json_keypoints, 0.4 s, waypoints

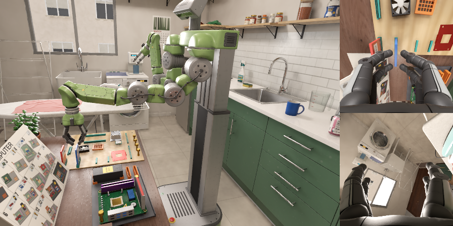R 221 -633 1229, 24 -75 -62, 74 56 -39, 126, tips 18 -74 147, 18 74 147, -18 74 147, -18 -74 147. L 665 105 890, 0 0 -100, -100 0 0, 16, tips 18 16 147, 18 -16 147, -18 -16 147, -18 16 147. Base. Camera 491 1096 1381, -28 -90 -34, -96 28 4
{"right": {"points": [192.2, -543.2, 1303.5, 167.5, -673.6, 1257.5, 274.9, -592.2, 1201.0], "thumb": [18.4, -73.9, 146.6], "index": [18.4, 74.1, 147.0], "middle": [-18.4, 73.7, 146.7], "ring": [-18.4, -73.7, 146.7]}, "left": {"points": [665.0, 105.0, 1009.7, 646.8, 105.4, 889.8, 682.7, 105.5, 889.7], "thumb": [18.5, 16.1, 146.8], "index": [18.4, -15.7, 146.7], "middle": [-18.4, -15.5, 146.5], "ring": [-18.4, 15.8, 146.6]}, "base": [0.0, 0.0, 0.000]}

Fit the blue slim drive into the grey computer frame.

{"right": {"points": [192.0, -542.8, 1303.5, 167.3, -673.2, 1257.7, 274.7, -591.9, 1201.2], "thumb": [18.4, -73.8, 146.7], "index": [18.4, 74.0, 147.0], "middle": [-18.4, 73.6, 146.7], "ring": [-18.4, -73.6, 146.7]}, "left": {"points": [667.0, 109.8, 971.2, 648.6, 109.4, 851.2, 684.9, 109.5, 851.1], "thumb": [18.5, 16.3, 146.8], "index": [18.4, -15.5, 146.0], "middle": [-18.4, -15.7, 146.6], "ring": [-18.4, 16.1, 146.7]}, "base": [0.0, 0.1, 0.000]}
